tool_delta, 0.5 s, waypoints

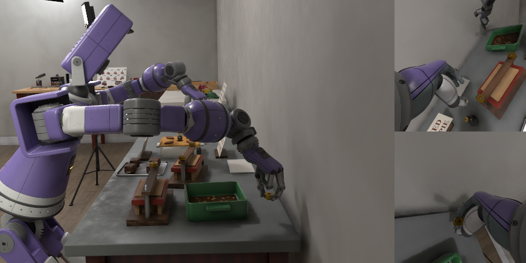R 194 407 1071, 1 100 0, 75 0 -66, 21, tips 15 27 124, 24 63 126, 6 63 125, -10 42 57. L -14 273 1595, 0 100 -1, -85 0 53, 36, tips 15 -21 124, 24 -72 126, 6 -72 126, -10 -40 66. Base. Camera 490, -1 20 98, 100 3 0

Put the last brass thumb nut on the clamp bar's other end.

R451449410501499485486t501511497i499495499m500495499r500500500 L500500500500500500501t500500500i500500500m500500500r500500500 B500500500
